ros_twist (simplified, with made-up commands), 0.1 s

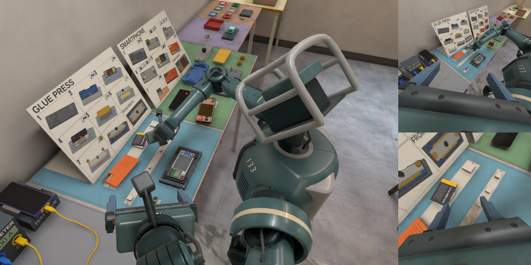R 533 -258 66, 40 -54 -74, -76 -65 6, 70. L 293 314 492, 47 -72 -50, -87 -48 -12, 110. Base. Camera 138 585 932, 18 -72 -67, -96 -27 4

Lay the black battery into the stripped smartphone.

right_twist: {linear: {x: 0.107, y: -0.013, z: -0.005}, angular: {x: 0.00, y: -0.06, z: -0.72}}
right_gripper: {position: 0.070}
left_twist: {linear: {x: 0.000, y: 0.000, z: 0.000}, angular: {x: 0.00, y: 0.00, z: 0.00}}
left_gripper: {position: 0.110}
cmd_vel: {linear: {x: 0.000, y: 0.000}, angular: {z: 0.00}}
